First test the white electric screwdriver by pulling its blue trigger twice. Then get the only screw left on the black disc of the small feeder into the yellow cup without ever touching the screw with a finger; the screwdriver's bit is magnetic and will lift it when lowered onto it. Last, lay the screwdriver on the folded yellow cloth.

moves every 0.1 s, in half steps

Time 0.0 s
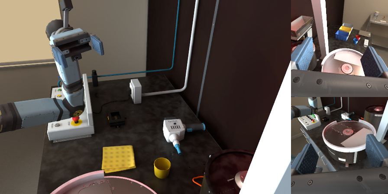C532 R421602239538507592592490463094e337673202 L462557393558507419419512443094e424647465

hold
hold
L504502496
L509504493502500500500
L513506489506502500500
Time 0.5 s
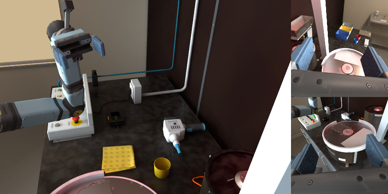C532 R421602239538507592592491463094e337673202 L463557392558508419419513443094e424646465

L519508486508502501500e506490497
L526510482508502501500e508492495
L530514476510502501500e506488498
L534518475512502501500e506486498
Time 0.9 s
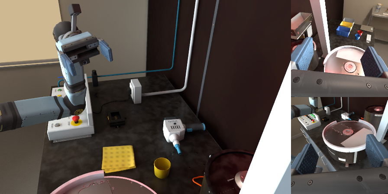C532 R421602239538507592592491463094e337673202 L469560387556515419417516446094e425644465

L538520473512502501500e506484498
L543526469514502501500e508482497
L549532468516502501500e506480500
L553536468518502501500e506478500
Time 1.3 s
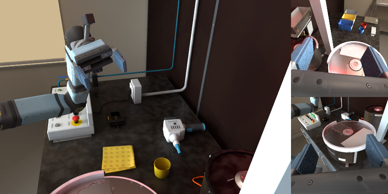C532 R421603239538507592592491463094e337673202 L479566380555524420416522450094e427640465

L554542472520502502500e508476497
L558548475522502502500e504476502
L560556477522500502500e502474504
L562562481524500502500e502474504
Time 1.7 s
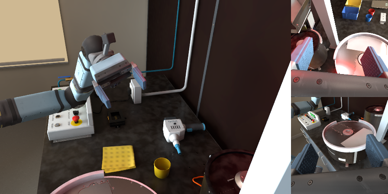C532 R421602239538507592592490463094e337673202 L492578375553538425416529455094e428634465

L565568489526500502500e502472504
L566574497526500502500e497472508
L566580505526498502500e500474504
L565584515528498502500e500474504
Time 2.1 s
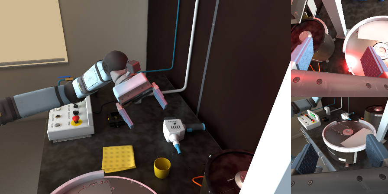C532 R421602239538507592592490463094e337673202 L507595375553554434415535461094e428629465

L564588525528498502500e498474506
L563590537528496504500e493472511
L558594549528496504500e493478509
L555594559528496504500e493482509
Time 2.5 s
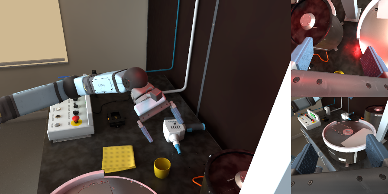C532 R421603239538507592592491463094e337673202 L519612382552566446415540467094e427624467

L551596566530496504500e491480511
L544592576530496504500e491482513
Re500500498 L537590581528496504500e489484513
Re502500498 L533586589526496506500e487486513
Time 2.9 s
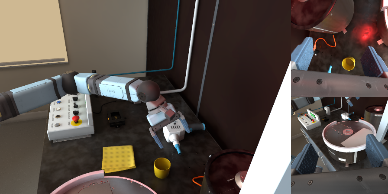C532 R421603239538507592592491463094e337673202 L530635401550579466414544474094e425620470

Re502500500 L527584592526496506500e489488511
Re500500500 L520580596526496506500e487490511
Re500500500 L514574595523496508500e487490511
L508568593521496508500e487492509
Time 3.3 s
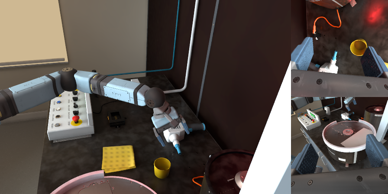C532 R421602239538507592592490463094e337673202 L534653422546587482412543480094e422617472

L503564591519498508500e487496509
L499560586519498508500e487496509
L495552582518498505500e489496507
L494546574516498505500e491498507
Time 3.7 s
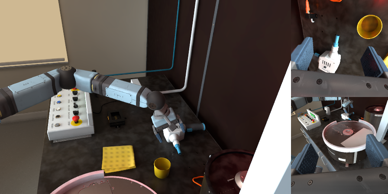C532 R421603239538507592592490463094e337673202 L534666441542591495410541485094e420616474

L493540566514498505500e494500505
L493534558512498505500e494496503
L492526548510498505500
L493520540508498505500
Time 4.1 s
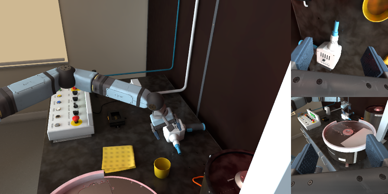C532 R421602239538507592592490463094e337673202 L532672453538592503409538487094e418616476

L494518530506500502500
L497510518504500502500
L499504508
hold
